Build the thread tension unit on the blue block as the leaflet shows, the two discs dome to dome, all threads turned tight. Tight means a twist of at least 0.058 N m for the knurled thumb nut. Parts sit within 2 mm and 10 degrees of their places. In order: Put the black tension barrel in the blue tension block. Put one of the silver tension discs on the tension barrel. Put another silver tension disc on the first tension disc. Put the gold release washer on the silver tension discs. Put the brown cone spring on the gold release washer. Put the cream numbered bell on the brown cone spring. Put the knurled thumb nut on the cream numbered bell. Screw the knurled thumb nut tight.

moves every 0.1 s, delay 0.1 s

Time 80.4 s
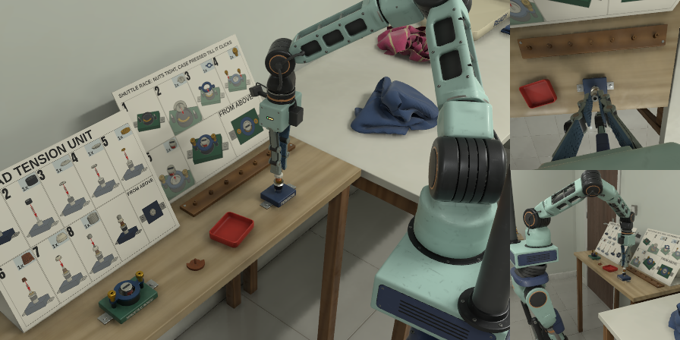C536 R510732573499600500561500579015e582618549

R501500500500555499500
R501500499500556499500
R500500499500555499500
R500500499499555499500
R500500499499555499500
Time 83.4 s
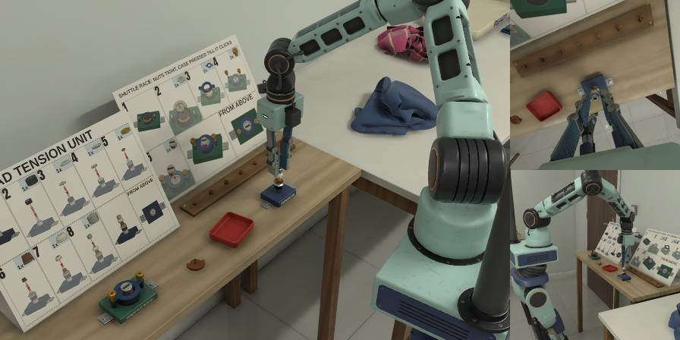C536 R510731573500600500566500575025e582618549

R500500500500445501500
R501500500499445501500
R500500500500445500500
R499500500500445500500
R500500499500444500500e507515505
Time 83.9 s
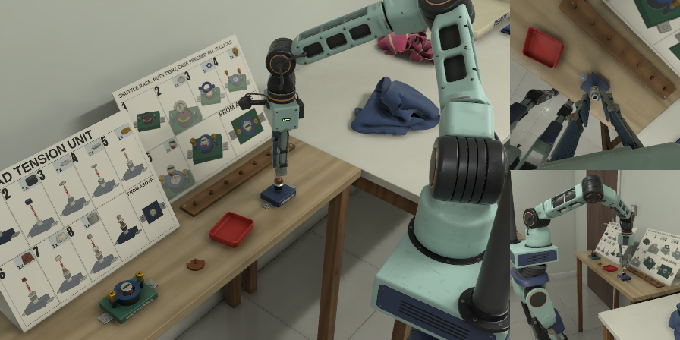C536 R510731573500600500469500595025e587626553

R500500500500444501500
R501501500500445501500
R500501500500444500500
R500500500500444500500e505513504
R500500500499444500500
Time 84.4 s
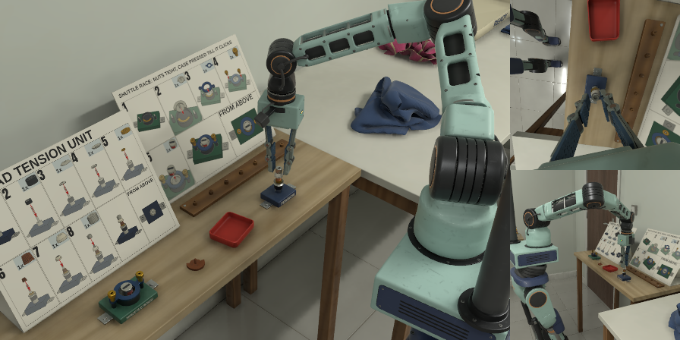C536 R510732572500600500402500521025e591633555

R500500500500445500500
R500500500500446500500e504512503
R500500500500449501475
R500501500500468500500
R499500500500491500500
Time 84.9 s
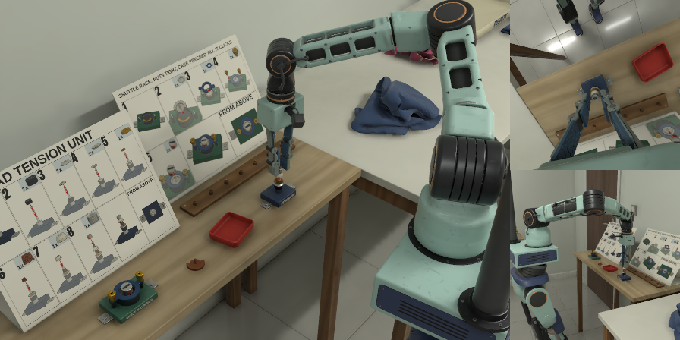C536 R510731573500600500430500428023e593640556

R500500500500521500500
R500500500500544500500
R500500500500554499500e496491498
R500500501500555499500
R500500501500556499500
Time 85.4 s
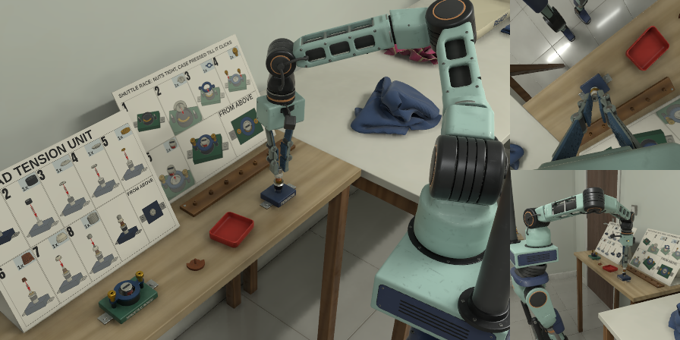C536 R510732572500600500407500464015e592637556

R500500501500556499500e496489497
R501500501501556499500
R501500501501555499500
R501500501500555499500
R501500500500555499500e495488496
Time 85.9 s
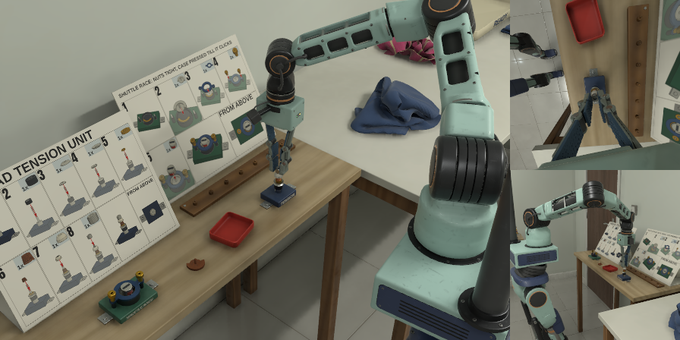C536 R510732572500600500422500562015e589630554

R501500500501556499500
R501500500500556499500
R501500500500555499500
R501500500500555499500e491487494
R501500500500555499500
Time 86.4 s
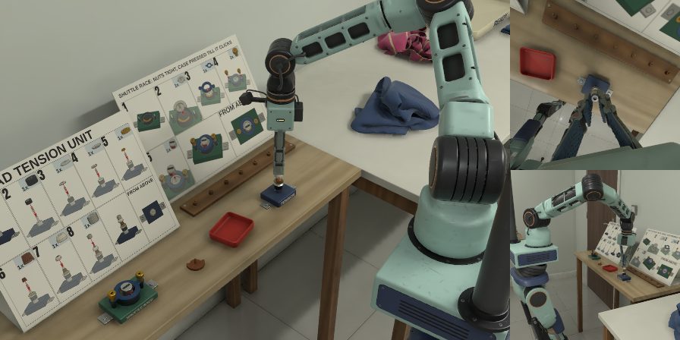C536 R510732573499600500514500599015e585623551

R501500500500555499500
R501500500500555498500
R501500499500556498500e487486492
R501500499500556499500
R501500499500556499500
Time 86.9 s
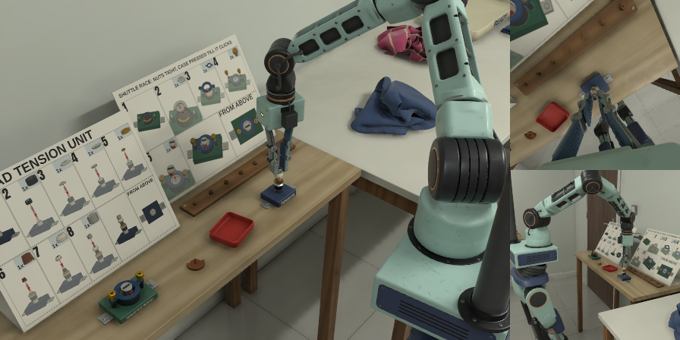C536 R510732573499600500593501538015e580616547

R500500499500555499500
R500500499500555498500
R500500499500555498500
R500500499500555499500e486490491
R500500499500555499500
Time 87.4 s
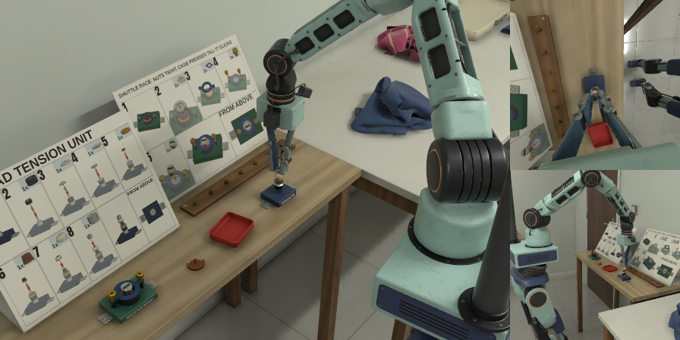C536 R510732573500600500579500439015e571608542

R500500500500551499500
R500500500500532499500
R500500500500512500500
hold
hold
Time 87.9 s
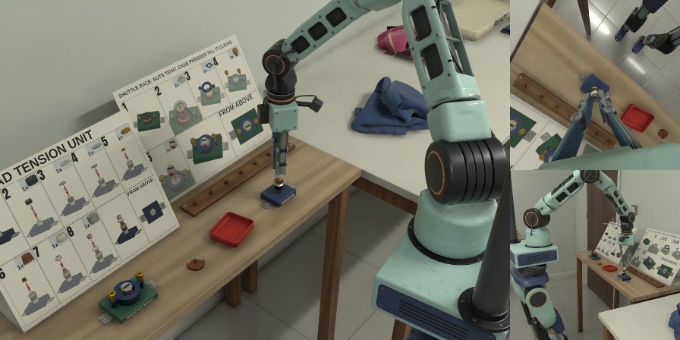C536 R510732573500600500521500402015e566604538

R500500500500499500510
hold
hold
hold
R500500500500497500500
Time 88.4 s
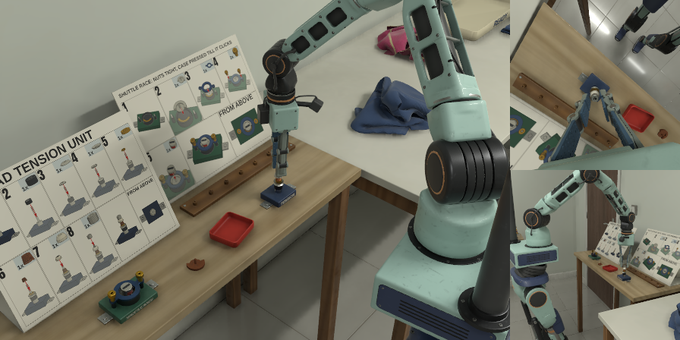C536 R510732572500600500521500402025e566604538

R500500500500477500500
R500500500500456500500
R500500501500447500500
R500500500499445501500
R500500500499444501500
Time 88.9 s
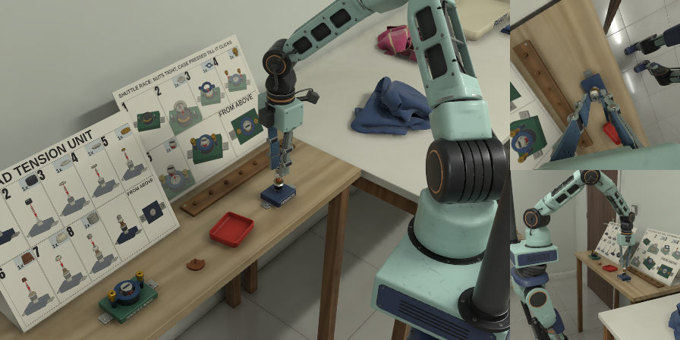C536 R510732573500600500568500427025e570607541

R500500500500445501500e516514511
R500500500500445501500
R500500500500445500500
R500501500500445500500
R499501500500445501500
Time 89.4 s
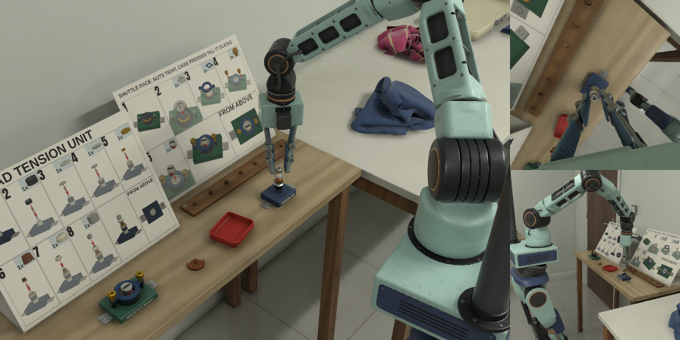C536 R510732573500600500597500522025e578614547

R500500500500444501500e514516509
R500500500500445501500
R500500500500445501500
R500500500500445500500
R500500499500445500500
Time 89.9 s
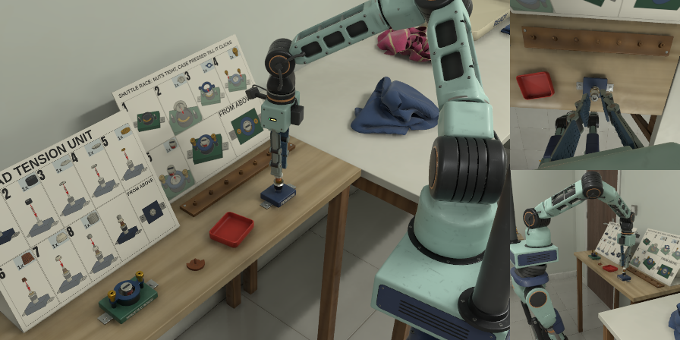C536 R510732573500600500530500595025e585622551

R500501500499444500500e509518507
R501500500500444500500
R500500500500445501500
R500500500500444501500
R500500500500445500500e506515505
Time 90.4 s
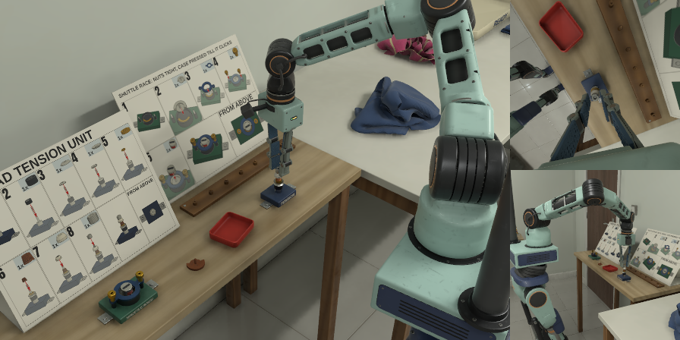C536 R510732572500600500433500574025e589630554

R500501500500445500500
R499501500499444500500
R500500500499445500500
R500500500500445501500e504513503
R501500500500445501500
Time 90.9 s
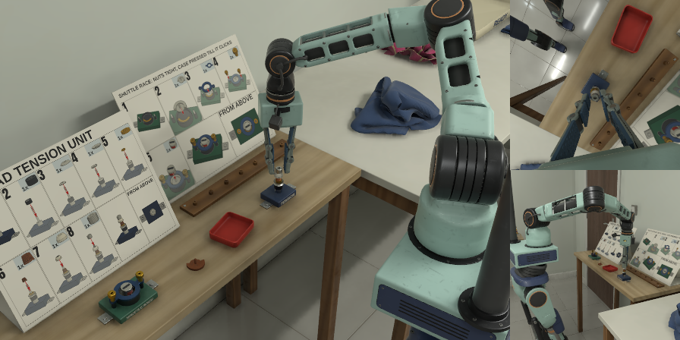C536 R510732573500600500402500480025e591636556

R500500500500449501500
R499500500500467500500
hold
R500500500500498500500
R500500500500500500475
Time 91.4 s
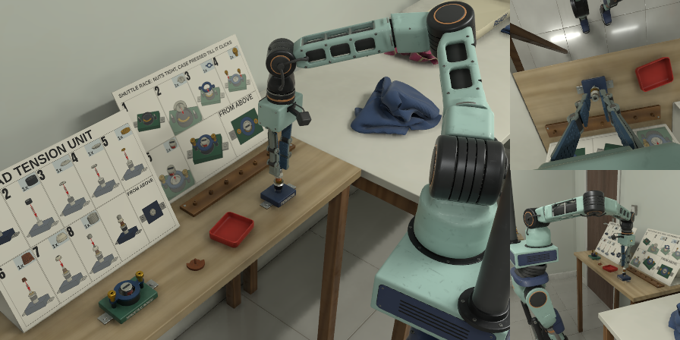C536 R510732573500600500438500421025e593640557

hold
hold
hold
hold
hold
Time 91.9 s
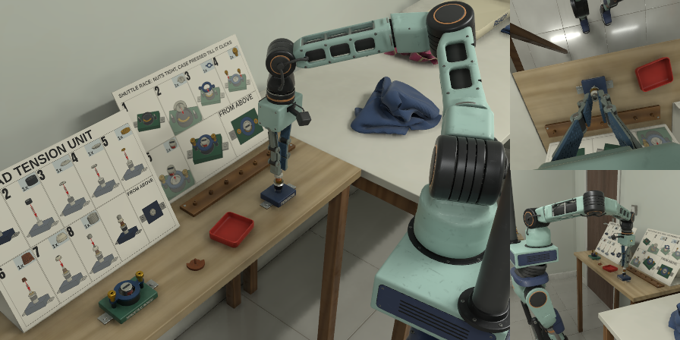C536 R510732573500600500439500421015e593640557

R500500500500504500500
R500500500500522500500e501497499
R500500500500543499500
R500500500500553499500e497491498
R500500500500554499500
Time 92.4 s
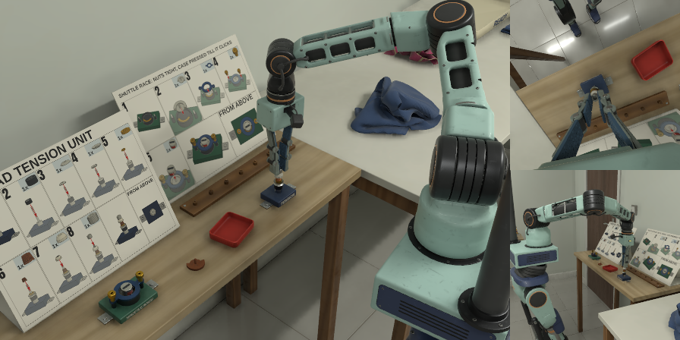C536 R510732573500600500416500446015e592639556

R501500500501554499500
R500500500501554499500e496489497
R500500500500555499500
R500500500500555499500
R501500500500555499500
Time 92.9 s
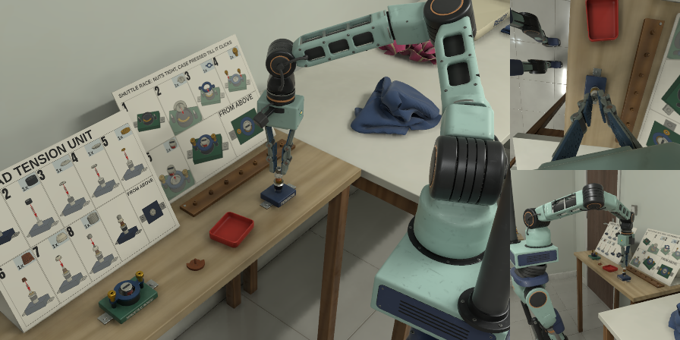C536 R510732572500600500409500542015e590633555

R501500500500554499500e494488496
R501500500500554499500
R500500500500554499500
R500500500500554499500e492488495
R500500500500555499500
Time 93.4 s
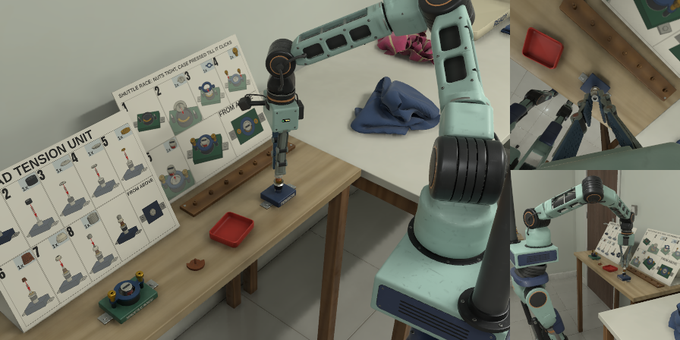C536 R510732573499600500488500599015e587625552

R501500500500555499500
R501500500500555499500
R500500500500555499500e490487494
R500500500500554499500
R500500500500554499500
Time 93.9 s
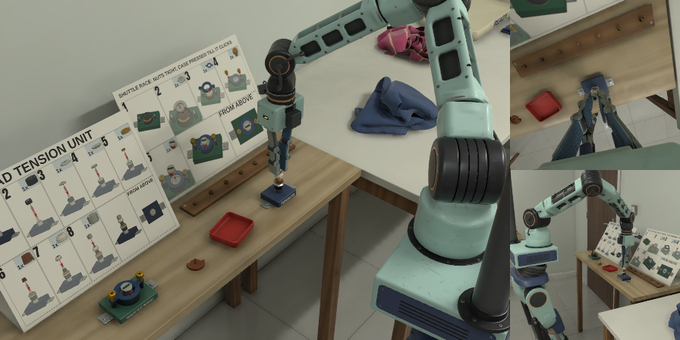C536 R510732573499600500579501561015e582618549

R500500500500554499500
R500500500500554499500
R500500500500554499500
R500500500500554498500e486489491
R500500500500554498500
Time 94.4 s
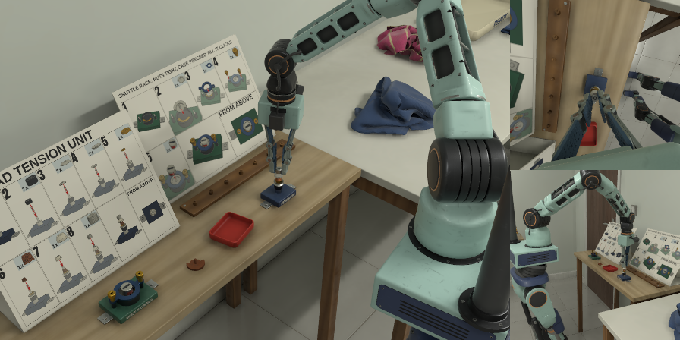C536 R510732573499600500594501465015e575610544

R500500500500554499500
R500500500500551499500
R500500500500532499500
R500500500500511500500
hold
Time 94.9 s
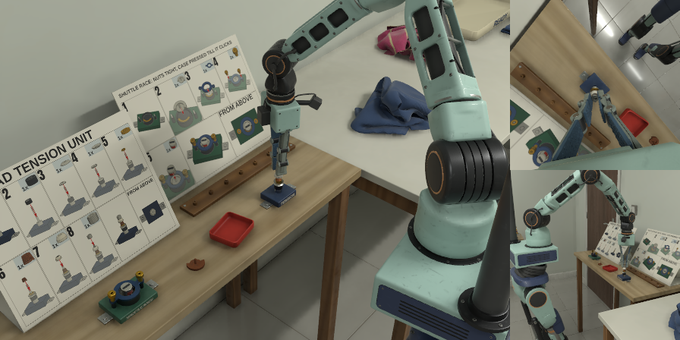C536 R510732573500600500533500405015e567606539

hold
R500500500500523500500
R500500500500542499500
R500500500500532499500
hold
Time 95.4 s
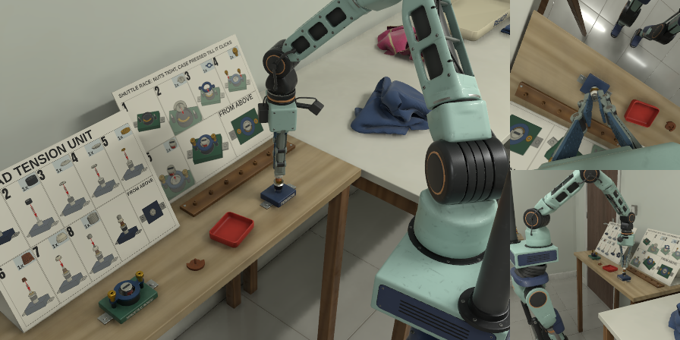C536 R510732573500600500501500400015e565604537

hold
R500500500500501500500
hold
hold
R500500500500500500517
hold
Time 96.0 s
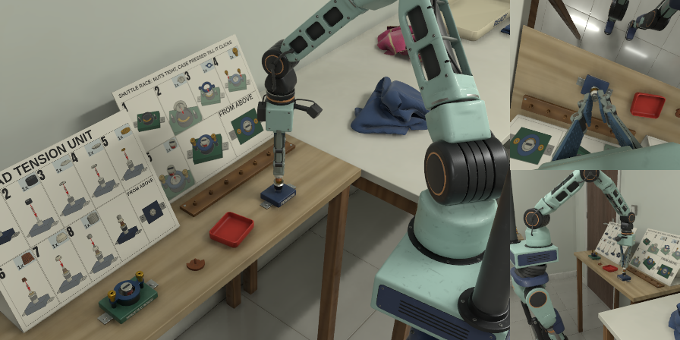C536 R510732573500600500490500400015e564604537

hold
hold
R500499500
R500493500
R500485499501500501514
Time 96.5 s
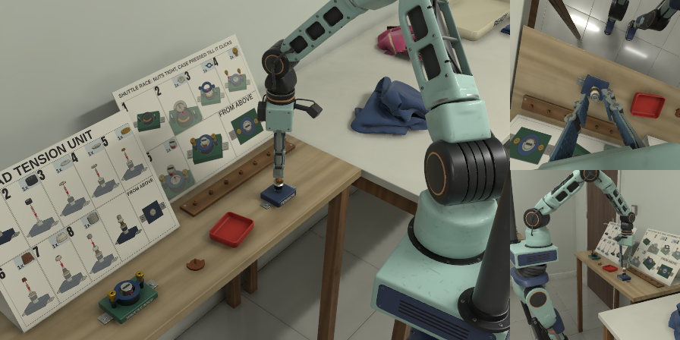C536 R510732573500600500490500400032e564603537

R502477497505500504500
R504472495510500507523
R508473491514501509500
R509479488514500510512
R511484485513500509500
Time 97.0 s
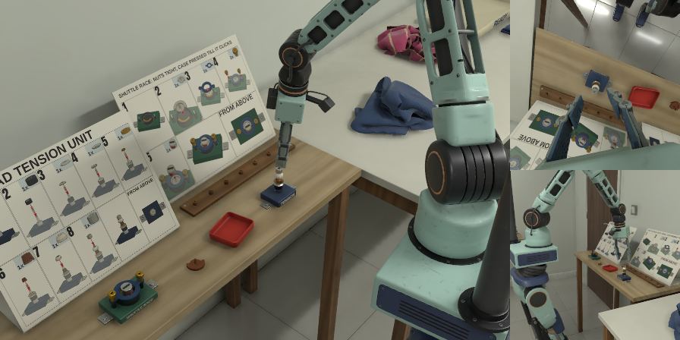C536 R512719569489598517489515402057e569590524

R513486483513500509509
R511489484510500507500
R507493489505500504500
R503498496502500501500
R501500499
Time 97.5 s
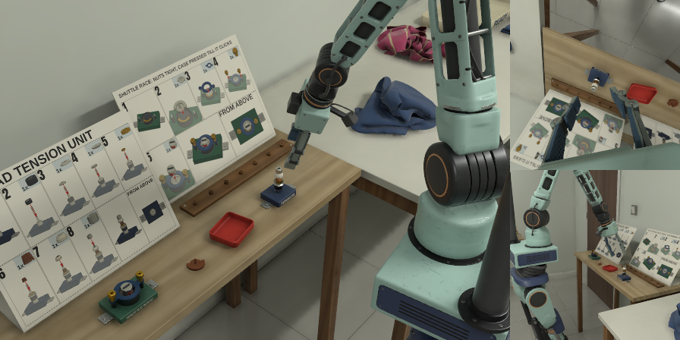C536 R517713562477591533486531406070e569578503

hold
hold
hold
hold
hold
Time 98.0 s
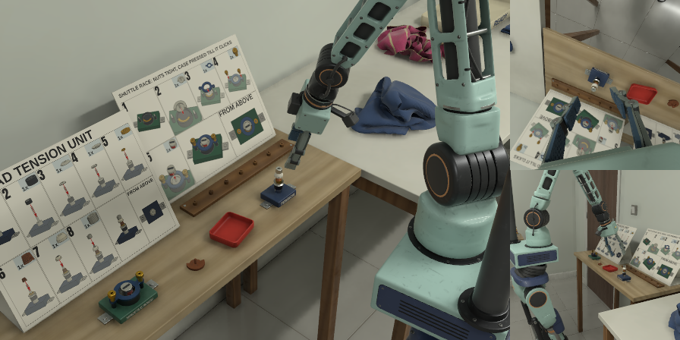C536 R517713562477591533486531406070e569578502

hold
hold
hold
hold
hold
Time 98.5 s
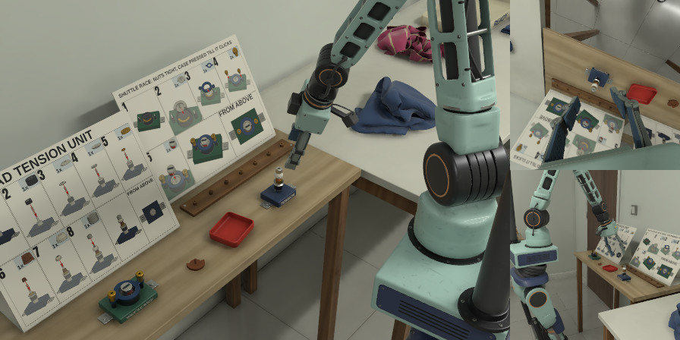C536 R517713562477591533486531406070e569578502

done
